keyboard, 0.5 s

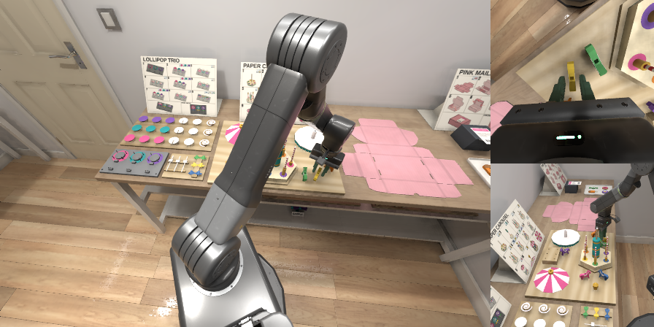R 306 628 480, 0 100 1, -83 0 55, 27. Camera 685, 0 77 64, 100 0 0

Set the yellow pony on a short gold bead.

> f3 x16
